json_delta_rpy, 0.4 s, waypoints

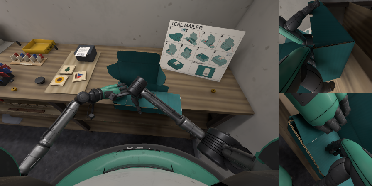R 371 3 893, -26 -18 -95, 93 20 -30, 90, tips 15 -7 124, 21 99 125, 4 98 125, -13 99 122, -27 98 106. L 464 111 906, 78 -16 -60, 14 99 -8, 58, tips 15 -13 124, 20 -92 124, 4 -80 125, -13 -81 121, -28 -82 110. Base. Head -1 55. Camera 77 -1 1437, 57 -1 -82, -2 -100 0

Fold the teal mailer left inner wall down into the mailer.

{"right": {"position": {"x": -2.5, "y": -3.1, "z": -8.5}, "rotation": {"roll": -1.0, "pitch": 2.1, "yaw": -0.2}, "grip": 0.80, "thumb": {"thumb_x": -0.6, "thumb_y": 2.3, "thumb_z": 0.9}, "index": {"index_x": 0.9, "index_y": -1.1, "index_z": 0.5}, "middle": {"middle_x": 0.1, "middle_y": -0.5, "middle_z": 0.6}, "ring": {"ring_x": 0.0, "ring_y": 0.2, "ring_z": 0.0}, "little": {"little_x": -0.2, "little_y": 1.4, "little_z": -0.4}}, "left": {"position": {"x": 1.4, "y": -0.1, "z": -1.5}, "rotation": {"roll": 1.6, "pitch": 0.8, "yaw": -0.4}, "grip": 0.56, "thumb": {"thumb_x": 0.0, "thumb_y": 0.2, "thumb_z": 0.2}, "index": {"index_x": 0.5, "index_y": 8.2, "index_z": 0.7}, "middle": {"middle_x": 0.6, "middle_y": 0.5, "middle_z": 0.4}, "ring": {"ring_x": -0.1, "ring_y": -0.3, "ring_z": 0.0}, "little": {"little_x": 0.0, "little_y": -0.2, "little_z": 0.0}}}
